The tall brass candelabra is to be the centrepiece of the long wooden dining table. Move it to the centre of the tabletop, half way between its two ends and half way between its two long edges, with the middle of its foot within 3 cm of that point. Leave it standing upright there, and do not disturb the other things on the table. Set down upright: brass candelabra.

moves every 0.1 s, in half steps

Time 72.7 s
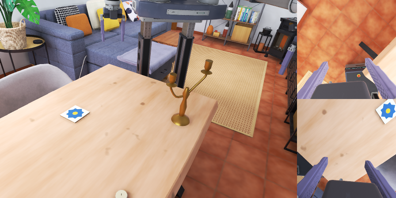C533 R462584498500600500403500474080e475522520 L649584441500600500404500474080e643522465

R501498502 L501498502
E500492
E500474
E500458
E500458
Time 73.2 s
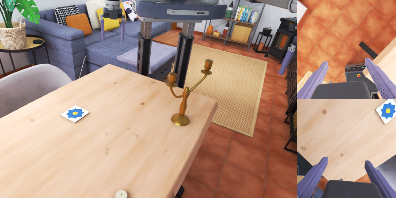C533 R462584498500600500403500474080e475522520 L649584441500600500404500474080e643522465

hold
hold
hold
hold
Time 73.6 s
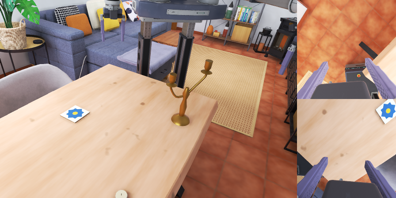C533 R462584498500600500403500474080e475522520 L649584441500600500404500474080e643522465

hold
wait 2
R516498479495504498500
R535498457489508496500
R556496437483512497500
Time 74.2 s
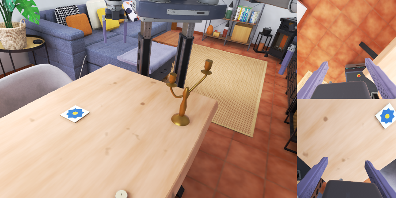C533 R467584492501600495403500478080e476522518 L649584441500600500404500474080e643522465

R572494423479516497500
R580492421476516496500
R582488422473516495500
R588486429473518495500
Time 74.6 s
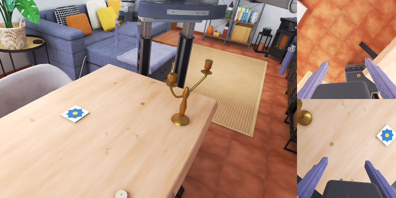C533 R483583475502597478401499489080e488522513 L649584441500600500403500474080e643522465

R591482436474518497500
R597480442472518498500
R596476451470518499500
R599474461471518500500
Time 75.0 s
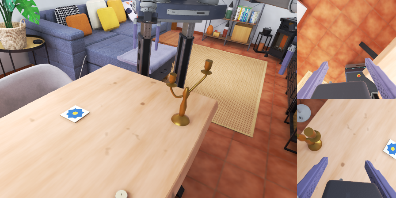C533 R504579463498591459400499503080e505522513 L649584441500600500404500474080e643522465

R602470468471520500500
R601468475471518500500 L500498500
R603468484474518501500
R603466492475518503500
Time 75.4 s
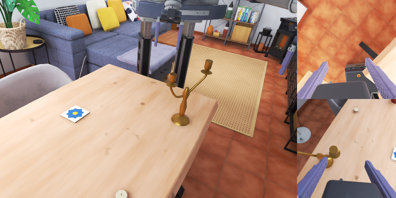C533 R525573458490582443401499517080e526522518 L649584440500600500404500474080e643522465

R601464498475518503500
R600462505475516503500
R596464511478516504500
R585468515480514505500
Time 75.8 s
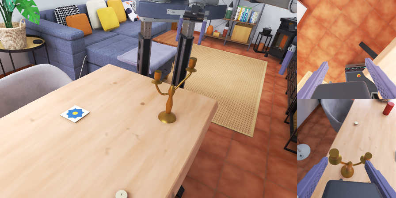C533 R546566460479570432404499529080e547522525 L649584440500600500404500474080e643522465

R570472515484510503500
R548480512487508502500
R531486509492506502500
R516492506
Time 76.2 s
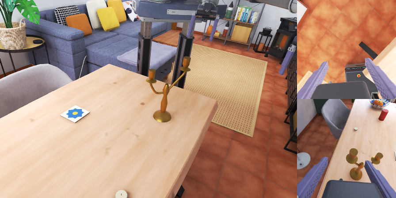C533 R556562462474564428406500534080e559522528 L649584440500600500404500474080e643522465

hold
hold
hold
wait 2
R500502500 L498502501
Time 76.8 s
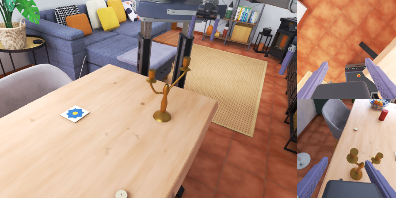C533 R556562462474564428406500534080e559522529 L649584441500600500404500474080e643522465

R500510500e500512500 L498508501e500512500
R498518501e500520500 L500518500e500520500
R498526501e500528500 L501526502e500528500
R501534502e500536500 L501534502e501536502
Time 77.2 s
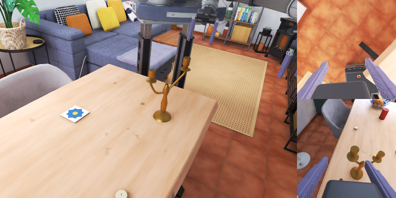C533 R556567462474564428406500534080e559525529 L649589441500600500404500474080e643525465

R501542502e500540500 L500542500e500540500
R498548501e499546498 L500548500e500546500
R498556501e497546495 L498556501e500546500
R500554500e500546496 L498556501e500546500
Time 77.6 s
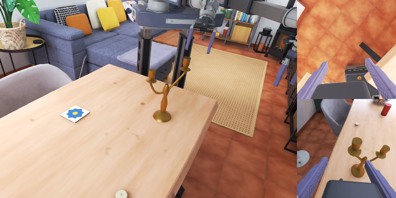C533 R556577462474565429406500534080e559535528 L649599441500600500404500474080e643535465

R500552500e501544497 L498556501e500544500
R500552500e499546498 L501558502e500546500
R499550503e500544500 L501556502e500544500
R499548503e500546500 L500556500e500546500
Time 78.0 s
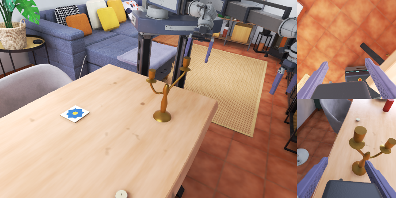C533 R556587462474566429406500534080e559545528 L649609441500600500404500474080e643545465

R499548503e500546500 L498556501e500546500
R500552500e501546497 L498558501e500546500
R500550500e501544497 L500554500e500544500
R500548500e499546498 L500556500e500546500
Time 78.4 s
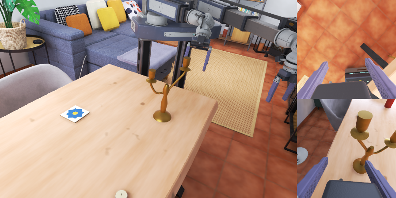C533 R556597462474566429406500534080e559555528 L649619440500600500404500474080e643555465

R500548500e500544500 L501556502e500544500
R500550500e499546498 L499556503e501546502
R499550503e499546498 L498556501e500546500
R499550503e500546500 L500556500e500546500
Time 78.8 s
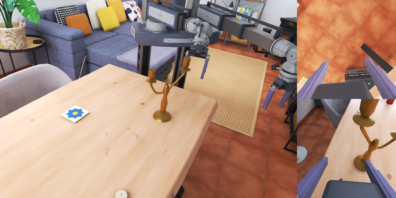C533 R556607462474566429406500534080e559565528 L649629441500600500404500474080e643565465

R498550501e500546500 L500556500e500546500
R500550500e499546498 L500556500e500546500
R500552500e499546498 L498558501e500546500
R500548500e500544500 L498556501e500544500
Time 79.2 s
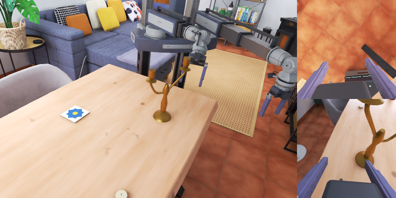C533 R556617462474566429406500534080e559575528 L649639441500600500404500474080e643575465

R498550501e500546500 L501556502e500546500
R501550502e500544500 L500556500e500544500
R501548502e500544500 L500554500e500544500
R500548500e500546500 L498556501e500546500
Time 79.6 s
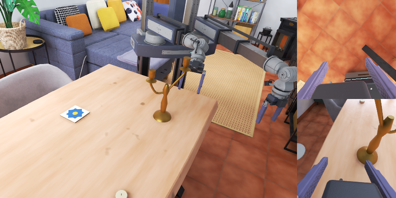C533 R556627462474565429406500534080e559585528 L649649440500600500404500474080e643585465

R498550501e499546498 L501556502e500546500
R498550501e499546498 L500556500e500546500
R500548500e500546500 L500554500e500546500
R500540500e502544504 L498546501e500544500
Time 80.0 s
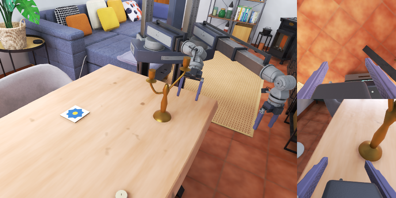C533 R556637462474565429406500534080e559595528 L649659441500600500404500474080e643595465

R501532502e502540504 L499538503e500540500
R499522503e500526504 L500524500e500526500
R498512501e500514500 L500512500e500514500
hold
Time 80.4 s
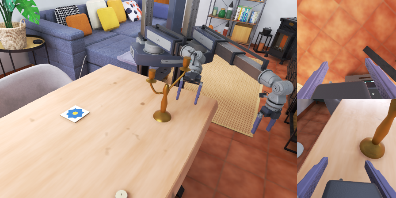C533 R556642462474564428406500534080e559601529 L649664441500600500404500474080e643601465

hold
hold
R480498496
R458498491
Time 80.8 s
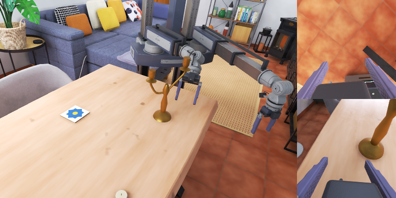C533 R553642461474564428406500534080e558601528 L649664441500600500404500474080e643601465

R439498485
R432498479
R430498474
R432498470
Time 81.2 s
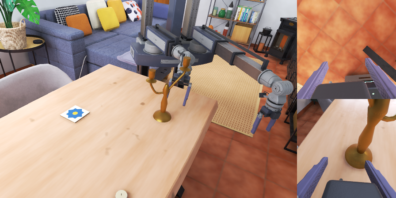C533 R539642457474564428406500534080e548601526 L649664441500600500404500474080e643601465

R435498462
R442496457
R454496456
R467498458500500500460
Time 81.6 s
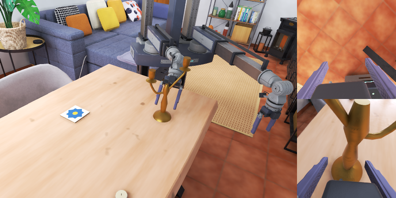C533 R528642448474564428406500534080e539601518 L649664441500600500404500474080e643601465

R479498466500500500460
R486496476500500500460
R491496486500500500460
R496498497500500500460
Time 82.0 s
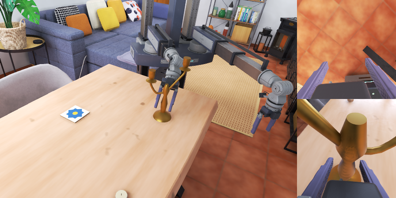C533 R525642443474564428406500534052e536601513 L649664441500600500404500474080e643601465

R501498502500500500460
R501496502500500500460
R500496500500500500461
hold
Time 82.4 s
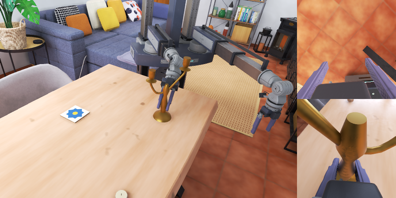C533 R525642443474564428406500534031e536601513 L649664441500600500404500474080e643601465

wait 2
R500492500 L500492500
R500480500e502482499 L500480500e500482500
R501462502e502466499 L501464502e500466500
R500454504e503458501 L499454503e501458502
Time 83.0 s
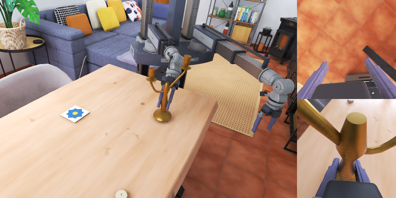C533 R525638443474564428406500534031e536598513 L649661440500600500404500474080e643598465

R500454504e503462505 L499458503e500462500
R500470504e503476501 L499474503e500476500
R502486504 L501490502
hold
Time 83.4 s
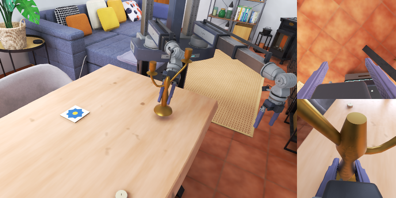C533 R525633443474564428406500534031e536592513 L649655441500600500404500474080e643592465

hold
hold
R498494501
R488496493
R474496484
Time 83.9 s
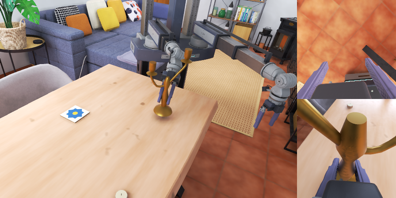C533 R525633442474564428406500534031e536592512 L649655440500600500404500474080e643592465

R459496471
R446494462500502500500
R434494450
R423494442
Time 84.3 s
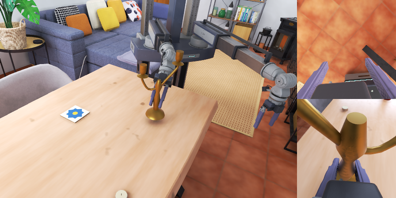C533 R514633434474564428406500534031e528592504 L649655440500600500404500474080e643592465

R417496438
R417494438
R419494439
R419494437
